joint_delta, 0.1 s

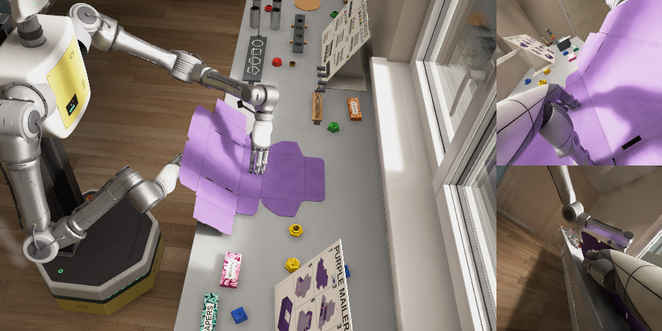R joints 0 25 -14 133 66 -69 -34, 455 -101 820, 16 43 -89, 30 84 46, 38, tips 30 105 101, 29 152 109, 4 166 110, -19 156 106. L joints 53 21 -34 68 77 -79 -42, 698 54 802, -13 -2 -99, -14 99 0, 104, tips 9 10 133, 25 -108 136, 6 -113 135, -11 -113 131. Torso joints 691. Base. Camera 785 -1111 2056, -6 67 -74, 99 11 2

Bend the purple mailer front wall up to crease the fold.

R584524511486528447558500t500500500i500503496r500501499 L503497493492495498503500t500500500i501493498m499499501 T499
